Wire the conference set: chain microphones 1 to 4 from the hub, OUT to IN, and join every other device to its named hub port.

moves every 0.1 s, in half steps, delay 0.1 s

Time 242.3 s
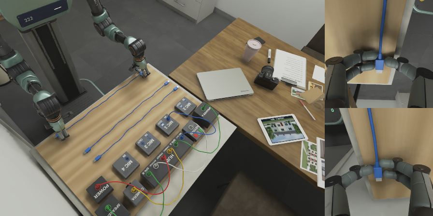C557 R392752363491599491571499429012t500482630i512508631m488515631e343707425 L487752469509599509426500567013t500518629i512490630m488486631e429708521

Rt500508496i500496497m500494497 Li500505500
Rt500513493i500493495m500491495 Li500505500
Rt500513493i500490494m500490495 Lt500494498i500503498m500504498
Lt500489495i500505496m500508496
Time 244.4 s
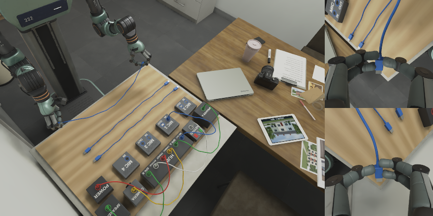C557 R402718359525591466508463407007t500486629i512508631m488513630e343708430 L491716453538589475409541505007t500515629i512493630m488488630e427709520

R557420457494546448500 L543416419443458496500
R565416448495542446500 L551418411443462499500
R570416440495540446500t500510495m500492497 L556420405446466502500
R574416433498534449500t500509495 L561422403452472502500
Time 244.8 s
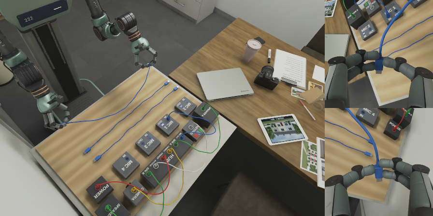C557 R415702349543576452466465413007t500486629i512508631m488513630e348706426 L501699435551574455414536463007t500515629i512493630m488488630e431707509

R578418428500530453500t500511494i500491495m500491496 L562424402456476503500
R581420422499524458500t500512493i500490494m500490495 L565426399459480503500
R582424421500520462500t500513492i500489493m500489494 L566430400463484504500
R582426418499516466500i500489494 L570432399468486502500
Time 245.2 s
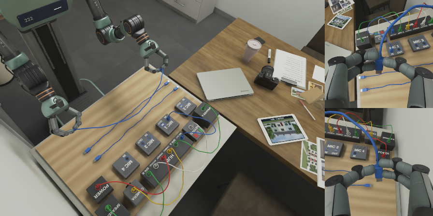C557 R432685334554561442440480423007t500486629i512508631m488512630e357700416 L515684415557560444422520441007t500515629i512493630m488488630e438701494

R582428418499514469500 L569434397472490501500
R582432415499510475500 L570436396475492501500
R581436417498508479500 L572438400479494499500
R574442421499506483500 L566446409483496501500
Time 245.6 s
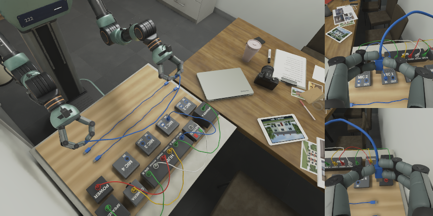C557 R450671317560550437430493428007t500486629i512507631m488512630e367687403 L530671393561550438426506433007t500515629i512493630m488488630e448688479

R567448429500506486500 L560452416487498499500
R553456440498504490500 L550460429490498499500
R542466455498502493500 L539466446
R525478474 L523478470496500499500
